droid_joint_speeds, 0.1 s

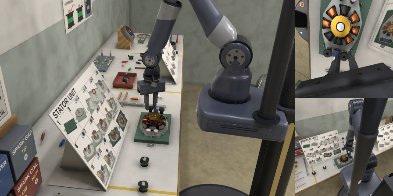R joints 2 46 116 0 18 53, 376 -13 866, 0 0 -100, 82 57 0, 25. Torso joints 587. Base. Camera 148 1086 1483, 19 -87 -46, -97 -22 2

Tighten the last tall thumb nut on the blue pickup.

[-0.04, 0.00, 0.01, -0.16, -0.03, 2.40, 0.81, 0.000, 0.000, 0.000, 0.00]
